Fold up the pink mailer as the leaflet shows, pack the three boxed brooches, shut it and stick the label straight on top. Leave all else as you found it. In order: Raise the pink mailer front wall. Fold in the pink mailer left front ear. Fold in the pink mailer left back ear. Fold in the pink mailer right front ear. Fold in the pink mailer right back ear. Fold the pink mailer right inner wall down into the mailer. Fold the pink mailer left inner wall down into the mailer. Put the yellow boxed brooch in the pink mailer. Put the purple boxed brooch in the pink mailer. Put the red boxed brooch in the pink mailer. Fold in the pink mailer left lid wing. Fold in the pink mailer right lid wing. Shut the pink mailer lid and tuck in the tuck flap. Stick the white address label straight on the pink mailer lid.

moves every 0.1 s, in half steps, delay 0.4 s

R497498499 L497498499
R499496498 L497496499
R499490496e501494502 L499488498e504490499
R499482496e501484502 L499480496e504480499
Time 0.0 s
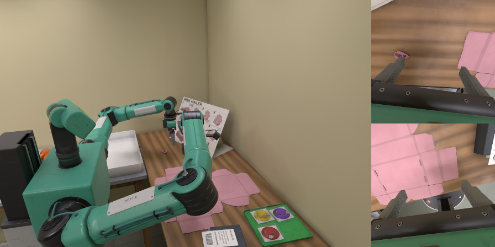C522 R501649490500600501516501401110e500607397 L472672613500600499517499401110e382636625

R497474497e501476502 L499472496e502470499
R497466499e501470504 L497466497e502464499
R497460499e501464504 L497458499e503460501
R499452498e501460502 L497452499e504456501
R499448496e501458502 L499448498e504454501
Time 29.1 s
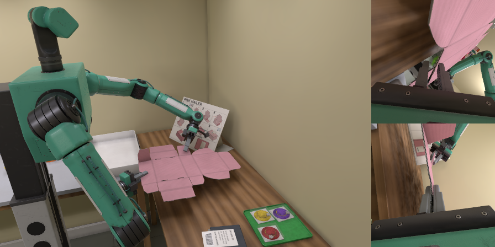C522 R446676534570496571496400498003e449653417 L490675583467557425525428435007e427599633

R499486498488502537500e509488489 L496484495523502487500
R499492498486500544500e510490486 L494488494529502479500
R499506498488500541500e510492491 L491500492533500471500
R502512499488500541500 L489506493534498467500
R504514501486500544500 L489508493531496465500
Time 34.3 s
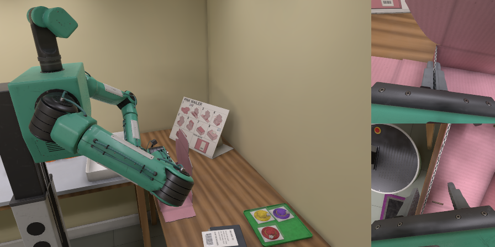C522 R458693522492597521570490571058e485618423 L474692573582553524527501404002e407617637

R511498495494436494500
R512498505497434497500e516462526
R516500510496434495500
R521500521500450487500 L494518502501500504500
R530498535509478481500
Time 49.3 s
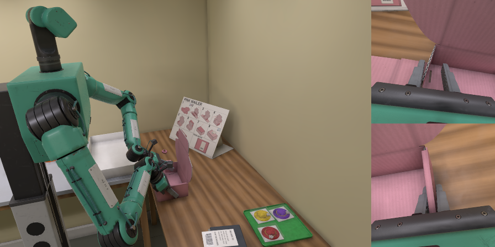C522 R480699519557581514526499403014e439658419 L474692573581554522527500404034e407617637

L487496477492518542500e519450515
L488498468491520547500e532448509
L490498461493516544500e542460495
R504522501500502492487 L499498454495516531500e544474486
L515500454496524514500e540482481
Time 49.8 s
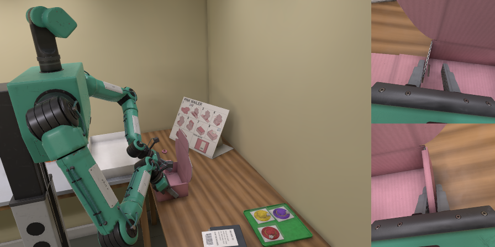C522 R480699519557581514526499403014e439658419 L471692570572567515520500402034e408612639

L529502460499530503500
L540502473499534496500
R504516499 L535502485497528497500
R505506496 L518500497497514499500
R505502494 L491486505496504501484
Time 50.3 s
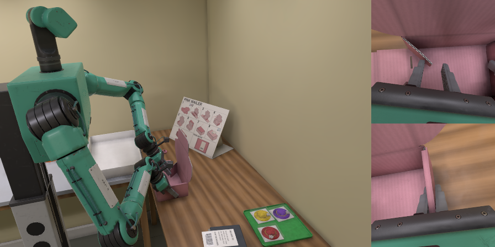C522 R480699519557581515526499403009e439658419 L472692559552585499501499400034e418603638

L465464515492498502500
L448446529485496507480e446452550
L440438544480496510500
L445450567471496515500
L457470593462494520500
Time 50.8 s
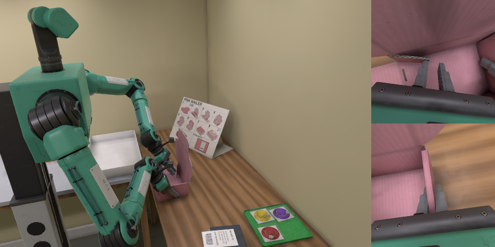C522 R480698519558580514525499403009e439659419 L476690557552585488485496401018e421599638

L475484589464494519500e424414540
L490492557474496512500e473438515
L497496530485498507500e495462504
L496498520491498505500e503468501
L494498521493498504500
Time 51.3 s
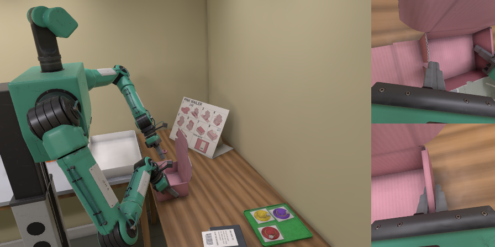C522 R480698519559580515525499403009e439658419 L463678575542585468492469405000e397582654

L492500521491498505500
L495500525492498507500e517462495
Re506502505 L497498524494498506500e500480500
L494498523493498504500e482502503
L494498523491498505500e466512511
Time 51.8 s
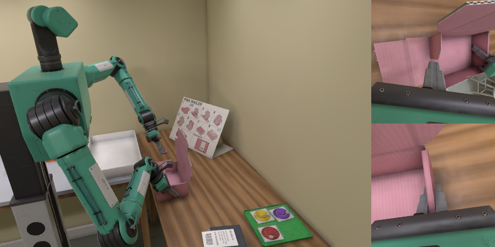C522 R480698519559580515525499403009e439658419 L461677584538582457496455411000e394568656

L492500530487498506500e445534513
R503502495503500497500 L486512550482498510500e417560515
R503502495506500500500 L480520571476496511500e416564511
R503500495510500499500 L479528580474496510500
R500500494515500500500 L481544575476496510500
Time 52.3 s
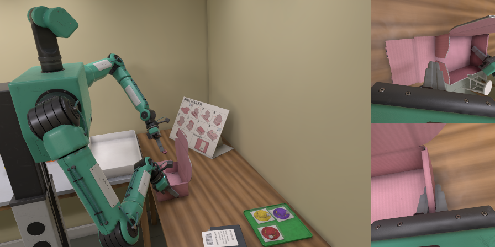C522 R480698519559580515525499403009e440658419 L460677591535580452500448414000e390566657

R502502493515500502500 L486556550481496508500e491558492
R500502494513500502500 L496562508e509558489
R501502496511500501500 L499550484
L502522485
R499502496504500499500
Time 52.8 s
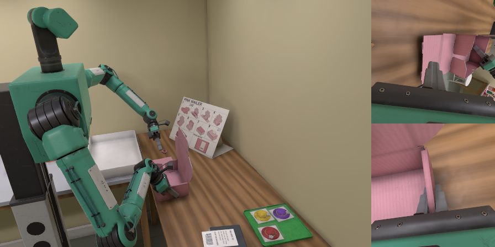C522 R481698518557579521525507403009e439658415 L455686611529571436509432428000e374581659

hold
R499502498
L506498486
L518496463501502502500
L522480449500504500500
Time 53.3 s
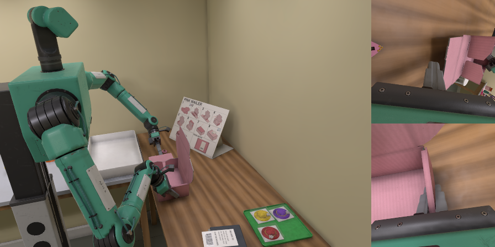C522 R481698518556579525524514404009e438657412 L455694610529570435510430429000e375589657

L517456453
R499502498497500497500 L511440455501500496510
R498502501487498493500 L511438453502500493507
R499500503482498491500 L511444448506500494528e514464504
R499502503481498491500 L513452446515498495500e530458501
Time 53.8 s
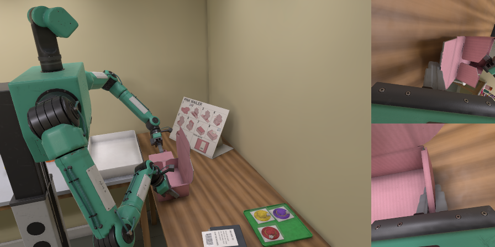C522 R481698518556579525524514404009e438657412 L459691602528570435509430429000e378590657

R500502500484498495500 L512464452522496495540e539458498
R501502496491500497500 L509478462520496496526e549456495
L506486467516496497500e560448492
L503488470515496500500e567450486
L503490470515498500508e558464484
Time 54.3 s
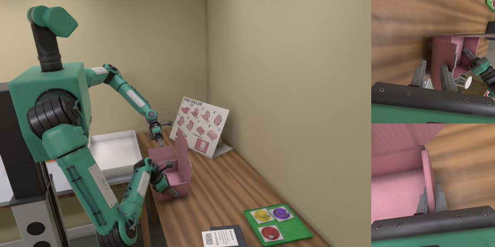C522 R481698519559579515525500403009e439658417 L462677590532574441506436423038e380580658

Re502500506 L501496470518498499500e534496489
Re503500503 L502502472520494496500e511528496
L503502476521492494500
L506500477523492493500
L506504473531490491500
